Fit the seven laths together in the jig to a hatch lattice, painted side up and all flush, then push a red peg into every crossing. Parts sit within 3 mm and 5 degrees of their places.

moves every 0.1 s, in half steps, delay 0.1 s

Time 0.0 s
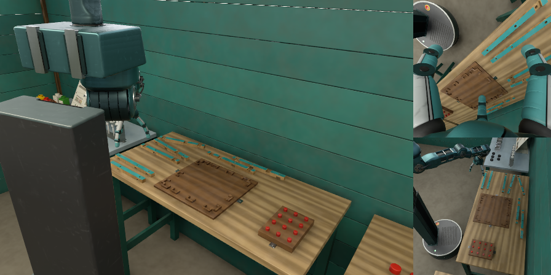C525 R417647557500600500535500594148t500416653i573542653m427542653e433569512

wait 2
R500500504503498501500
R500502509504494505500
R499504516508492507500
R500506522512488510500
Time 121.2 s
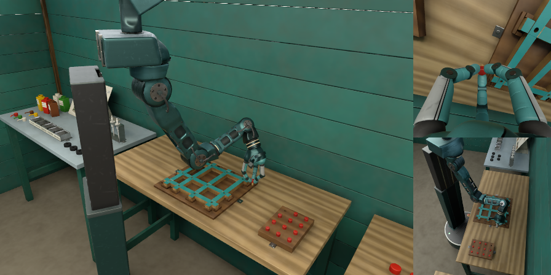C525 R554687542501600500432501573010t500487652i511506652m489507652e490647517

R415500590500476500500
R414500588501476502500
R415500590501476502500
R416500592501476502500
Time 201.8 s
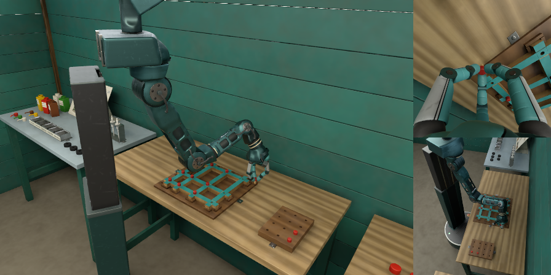C525 R555687550501600499406501534010t500487652i511507652m489506652e488648517

R448518581
R465528555
R483522528
hold
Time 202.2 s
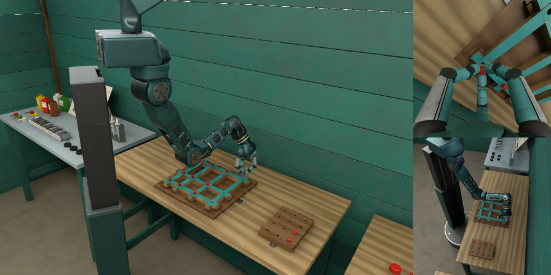C525 R547691563501600499406501534010t500487652i511507652m489506652e486647522

hold
hold
hold
R500502500
R502504499501500502500
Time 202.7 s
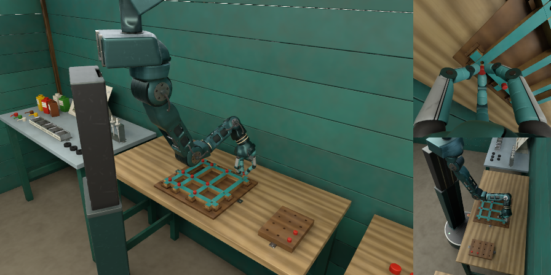C525 R547691563501600500406501534010t500487652i511507652m489506652e486647522

R501508497i484489489
R501510497i484489489
R499512498i484489489
R500512500i484489489
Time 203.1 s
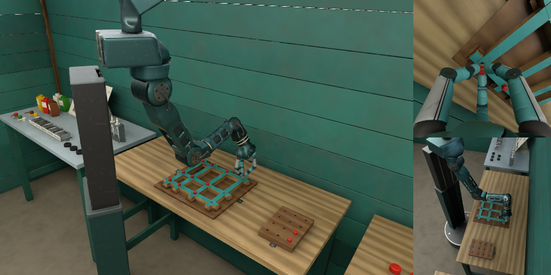C525 R547693562500600500406500534010t500487652i511507652m489506652e486647522

R500512500i484489489
R500512500i484489489
R500512500i484489489
R500512500i484489489
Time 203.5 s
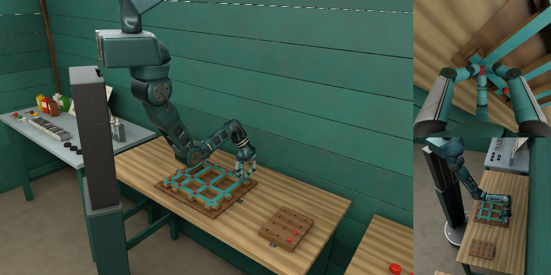C525 R548695562500600500406500534010t500487652i511507652m489506652e485648522

R500512500i484489490
R500510500i484489490
Ri484489489
Ri484489489
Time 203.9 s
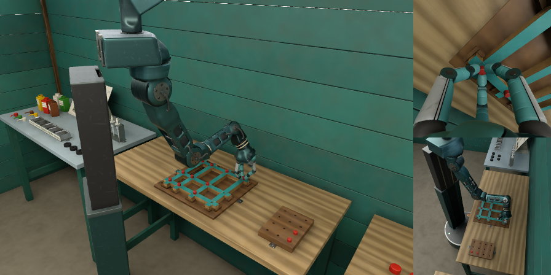C525 R548697562500600500406500534009t500487652i511507652m489506652e485648521

Ri484489489
Ri484489490
Rt500508497i489493494m510494494
R500502500500498500500t500502499i497498499m503498499
R500500500500496500500t500499500i501500500m499500500
R500500500500496500500t500498500i501501500m499501500
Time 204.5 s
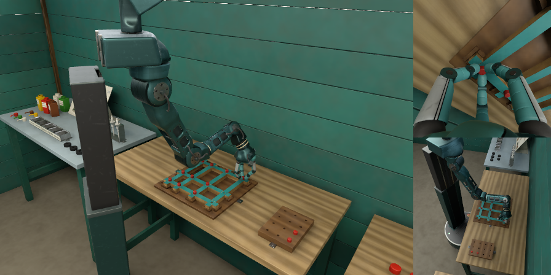C525 R548697562500600500406500533012t500485652i512507653m488507653e485648521

Rt500498500i501501500m498501500
R500500500500498500500t500498500i502501500m498501500
R500492500t500496500i504503500m495503500
R500474500i505503500
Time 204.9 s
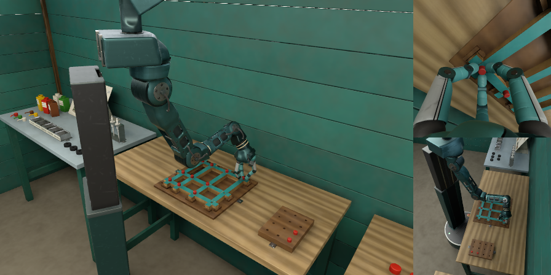C525 R548697562500600500405500531016t500483652i514508653m486508653e485648521

R503460492i503502500
R516460468
R529472437500502500500
R543486406
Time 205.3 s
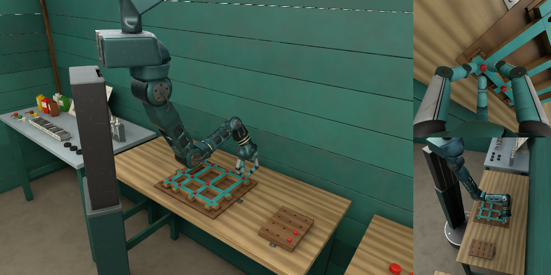C525 R550690558500600500405500531024t500480652i518510653m482510653e486648520

R552496388500504500500
R557500379
R557500379500504500500
R556500382
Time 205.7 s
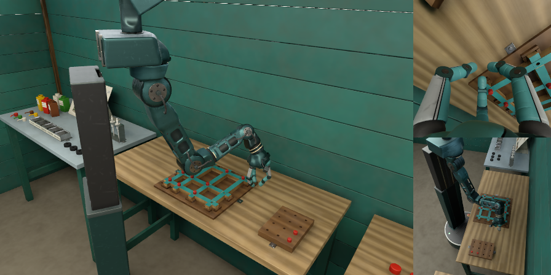C525 R562689531500600501406499534024t500480652i518510653m482510653e489650509

R556500382497504499500
R556500382
R557498379499504498500
R557500379500504500500
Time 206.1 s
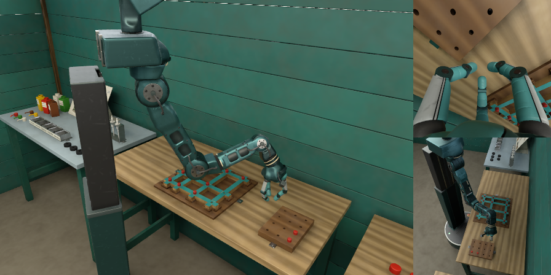C525 R572689509500600500407500536024t500480652i518510653m482510653e493649502

R555500380500504500500
R556500382
R551508391499504498500
R539526416
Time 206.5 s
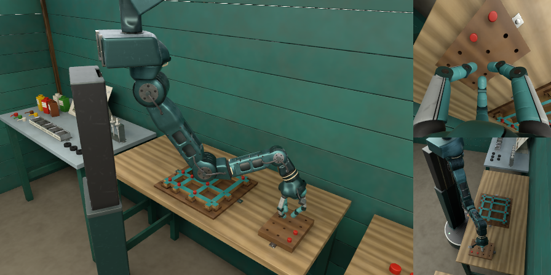C525 R584689483499600501408499538024t500480652i518510653m482510653e502645493

R523536447
R509526478
R502508495
hold
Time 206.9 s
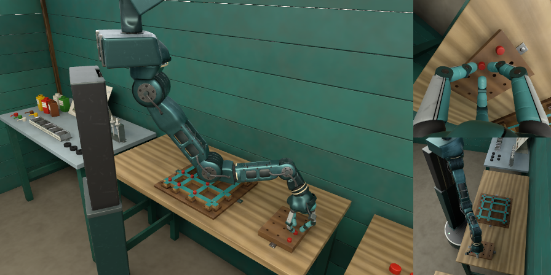C525 R589694473499600501408499539024t500480652i518510653m482510653e507641487

hold
hold
R503514501t500501500i499499500m501499500
R503526501t500505500i495497500m504497500
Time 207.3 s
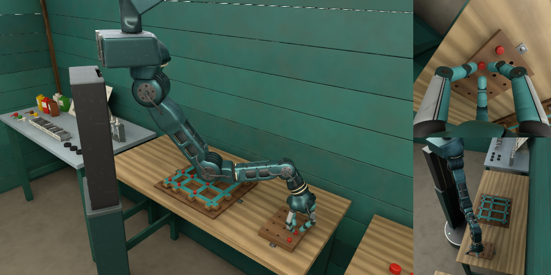C525 R589695473500600500408500539024t500480652i518510653m482510653e507641487

R501526502
R500516500t500505500i495497500m505497500
R498508501t500505500i495497500m505497500
Ri495497500m505497500
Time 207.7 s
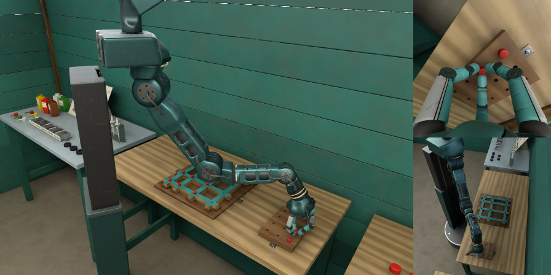C525 R589699474500600500408500539013t500485652i513507653m486508653e507641487

Rt500502499i496498498m504498498
Rt500507496i490494494m510494494
Rt500512493i484491489m516491489
Rt500512493i484491489m516490489
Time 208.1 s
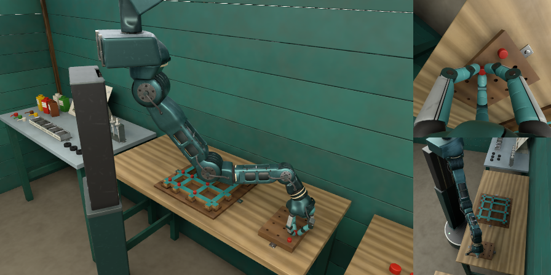C525 R589699474500600500408500539011t500487652i512507653m488507653e507641487

hold
hold
Ri485491491
hold
R500496500
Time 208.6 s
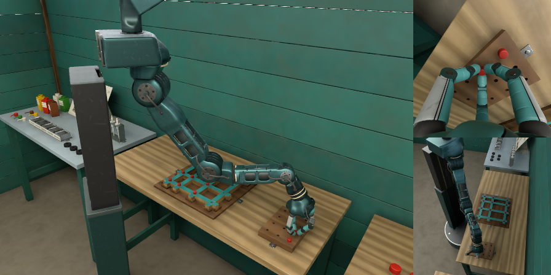C525 R589699474500600500408500539010t500487651i511506652m488507652e507641487

R500474500
R499448503
R488438512
R470446526
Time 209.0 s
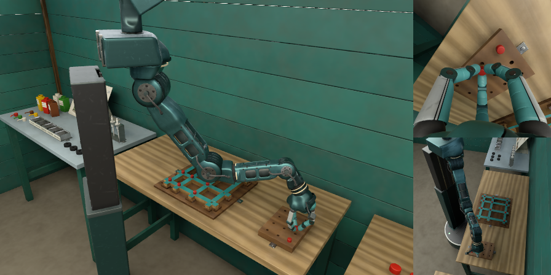C525 R588691475500600500408500539010t500487651i511506652m488507652e507642488

R442468550
R420490572
R410500584498502501500
R410500584
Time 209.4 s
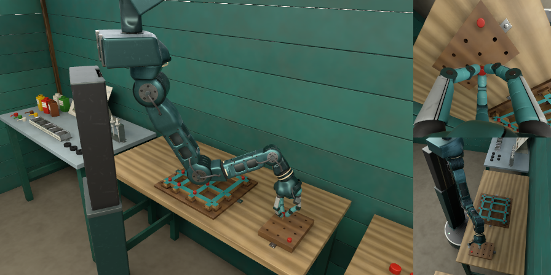C525 R576687486501600500408501539010t500487651i511506652m488507652e498647492

R410502584
R409502582
R409502582
R408502585
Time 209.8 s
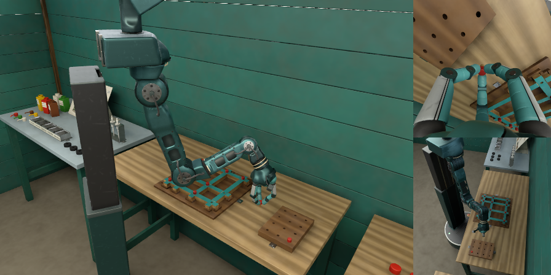C525 R556686503501600499408501540009t500487651i511506652m488507652e482654497

R408502585
R408502585
R410502584501502502500
R414506580
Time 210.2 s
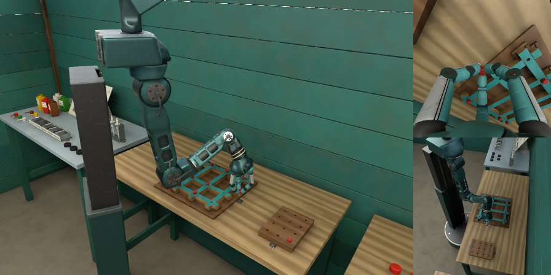C525 R535686523501600499409501540010t500487651i511506652m488507652e467657499

R434520561
R456532542
R479524521
R495510507
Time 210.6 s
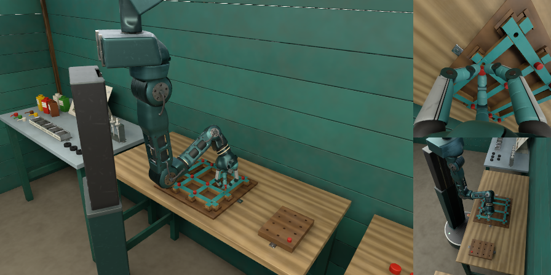C525 R524691532501600499409501541010t500487651i511506652m488507652e463657498

hold
R500500500
hold
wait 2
R498500501
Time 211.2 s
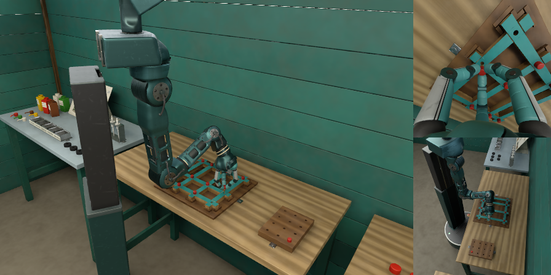C525 R524691533500600499409500541010t500487651i511506652m488507652e463657498

hold
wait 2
R501502497
R501506497
R501510497
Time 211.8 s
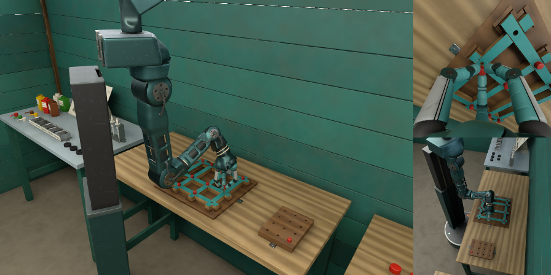C525 R524692532500600499409500541010t500487651i511506652m488507652e463657498

R500512500
R500512500502500499500
R500512500
R500512500
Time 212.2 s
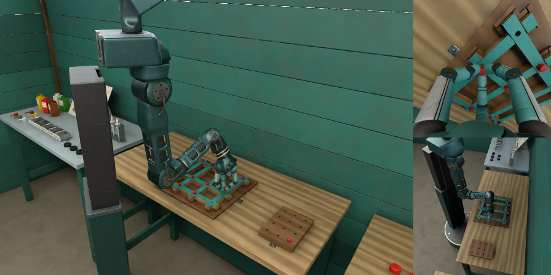C525 R524694532500600500409500541010t500487651i511506652m488507652e462657497

R500512500
R500510500
R500510500
R500512500
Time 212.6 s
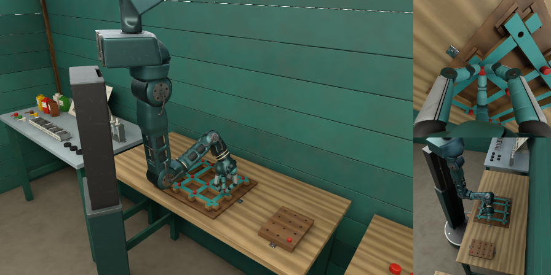C525 R524696532500600500409500541010t500487651i511506652m488507652e461657497

hold
R500504500
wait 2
R500500500500498500500t500507496i490494494m510493494
R500500500500496500500t500502499i498498499m503498499
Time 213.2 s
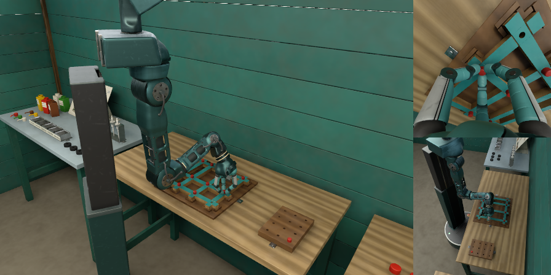C525 R524697532500600500409500541009t500487651i511506652m488507652e461657496

R500498500500496500500t500499500i501500500m499500500
Rt500499500i501501500m499501500
R500498500500498500500t500498500i501501500m498501500
R500496500t500498500i502501500
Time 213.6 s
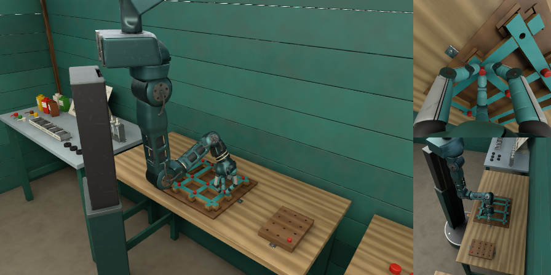C525 R524697532500600500408500539014t500485652i513507652m486508652e461657496

R500478500t500496500i503502500m497502500
R503460496t500497500i503502500
R517458481t500497500i503502500
R535470458500502500500
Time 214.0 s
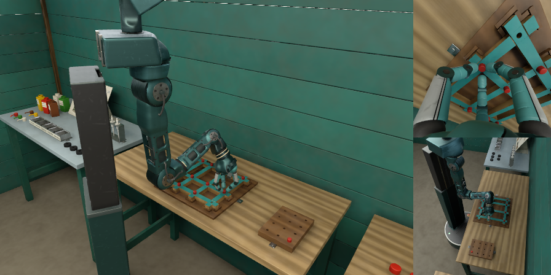C525 R524693532501600500407500538019t500482652i515509652m484509652e462657497

R556484433
R572494416500504500500t500499501
R577500407498504501500
R579500406498504501500
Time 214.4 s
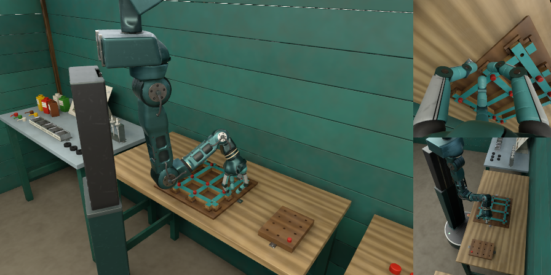C525 R535689519500600501408500540023t500480652i517510652m483510652e466657497

R579500406499504498500
R579500406499504498500
R578500404499504498500
R578500404499504498500
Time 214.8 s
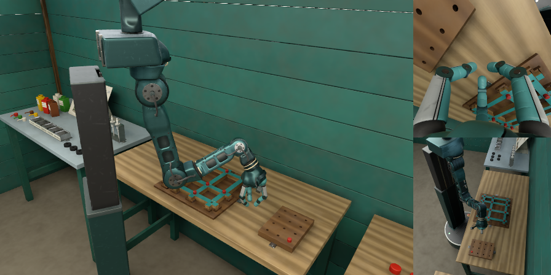C525 R552689499499600501409499542023t500480653i517510652m483510652e476655496

R579500406499504498500
R579500406499504498500
R579502406499504498500
R575506412497504499500
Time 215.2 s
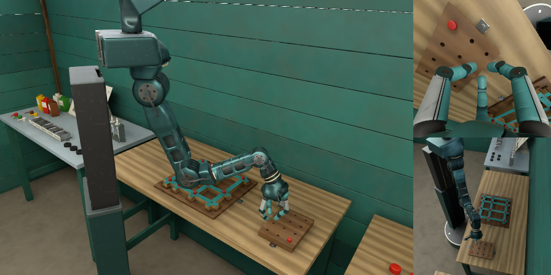C525 R570689477500600501411499545023t500480653i517510652m483510652e494649489

R558522432
R537536457499502498500
R515528481
hold
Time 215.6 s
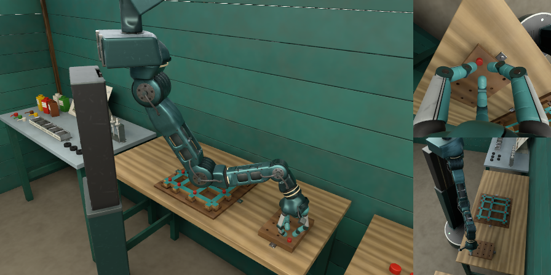C525 R580693464499600500412499547023t500480653i517510652m483510652e501645485

R499502503
hold
Rt500503500i498499500m502499500
R503514501t500506500i496498500m504497500
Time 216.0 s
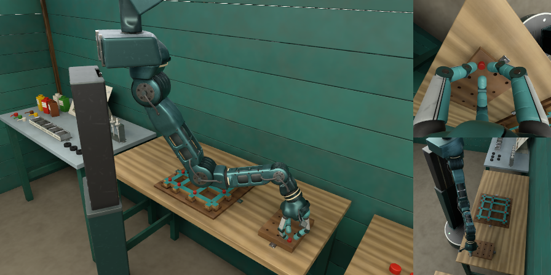C525 R581694464500600500412500547023t500480653i517510652m483510652e501645484

R503526501
R501526502t500506500i496497500m505497500
R498518501t500506500i496497500m505497500
Rt500503500i498499500m502499500
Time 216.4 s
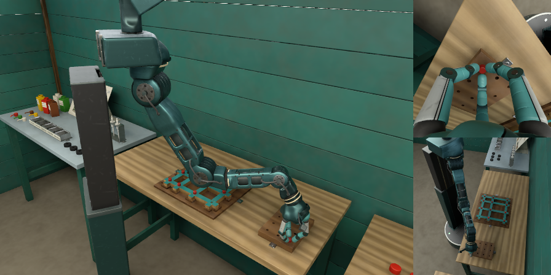C525 R581698464500600500412500547013t500486653i514508653m487508653e501645484

Rt500505497i494496496m506496496
Rt500509494i487493492m513493492
R500504500t500513492i483490489m517490489
Ri484491490m516491490
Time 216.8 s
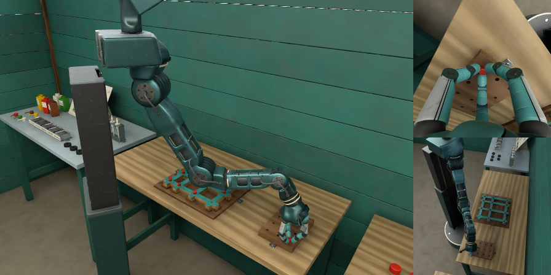C525 R581699464500600500412500547011t500487653i513507652m488507652e501645485

hold
hold
R500474500
R496448502
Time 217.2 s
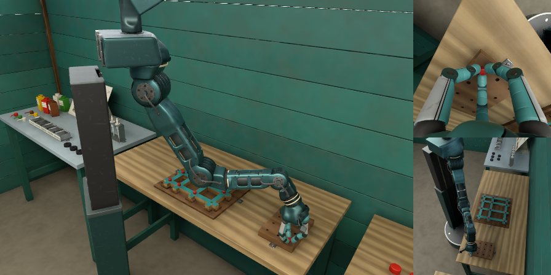C525 R581699464500600500412500547010t500488652i512507652m489507652e501645484

R486438511
R468446525500502500500
R440466545
R414488562500504500500
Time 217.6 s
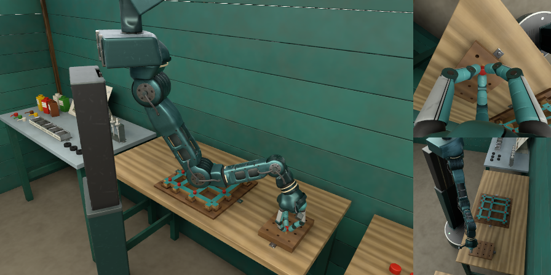C525 R577687467501600500412501548010t500488652i512507652m489507652e499646486

R401500570
R400500573499504503500
R402500572499506503500
R402502572501506502500
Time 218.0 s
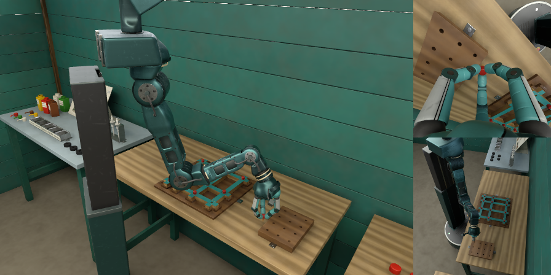C525 R553686484501600499414501551010t500488652i512507652m489507652e477655493

R402502572501504502500
R400502573501504502500
R400502573501504502500
R402502572501504502500
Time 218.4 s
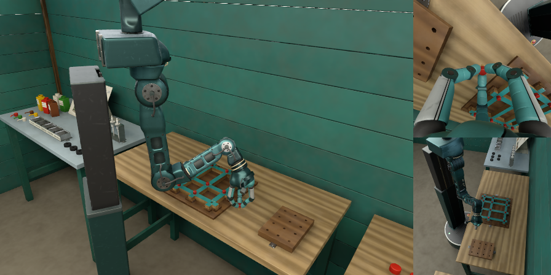C525 R535686497501600499415501553010t500488652i512507652m489507652e464657494

R402502572501504502500
R406504568501506502500
R428518553
R453532536
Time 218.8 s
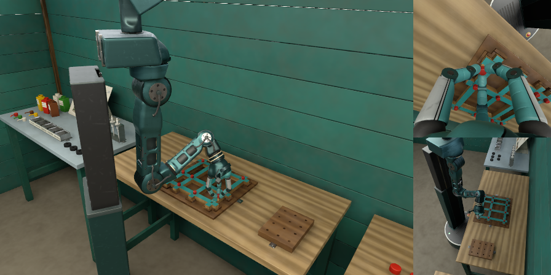C525 R515687512501600499417502556010t500488652i512507652m489507652e451657489

R476526519
hold
hold
hold
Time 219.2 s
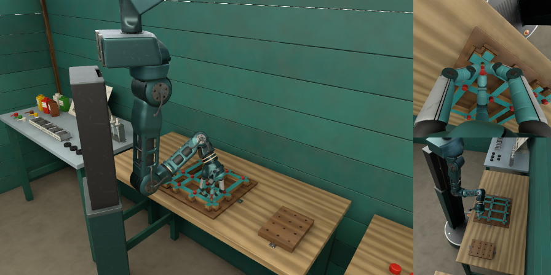C525 R510691515500600499417501556010t500488652i512507652m489507652e449657485

R501502502503500501500
R501506502
R500510500
R500512500
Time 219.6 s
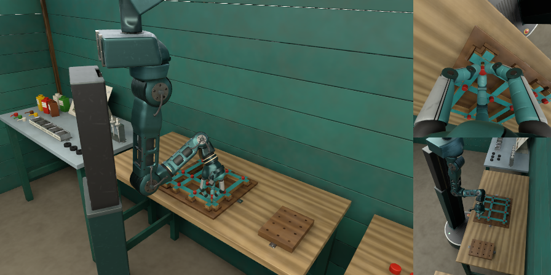C525 R511692515500600500417500556010t500488652i512507652m489507652e448657485

R500512500
R500512500
R500512500
R500512500
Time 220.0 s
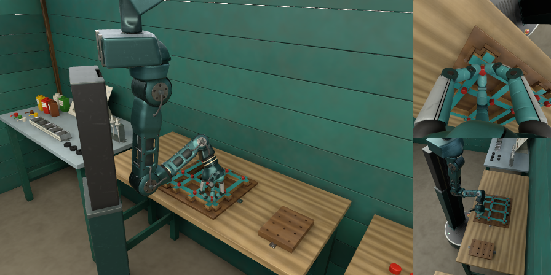C525 R511694515500600500417500556010t500488652i512507652m489507652e448657485

R500512500
R500512500
R500510500
R500508500
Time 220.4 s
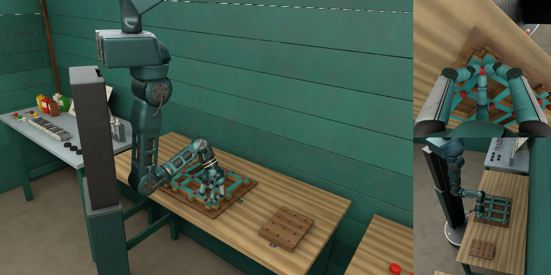C525 R511697515500600500417500556010t500488652i512507652m489507652e447656484

hold
hold
R500500500500498500500t500507496i489494494m511495494
R500500500500496500500t500502499i497499499m503499499
Rt500499500i501500500m499500500
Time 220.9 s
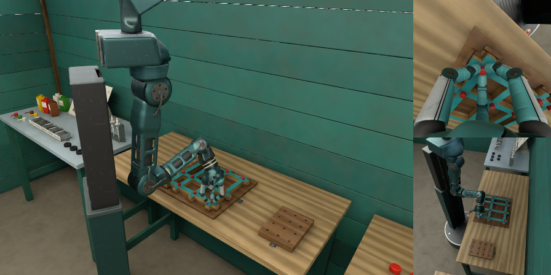C525 R511697515500600500417500556010t500487652i512507652m488507652e447656484

R500500500500498500500t500499500i501501500m499501500
R500498500t500498500i502501500m498501500
R500494500t500498500i502501500m498501500
R500478500t500493500i506504500m494503500
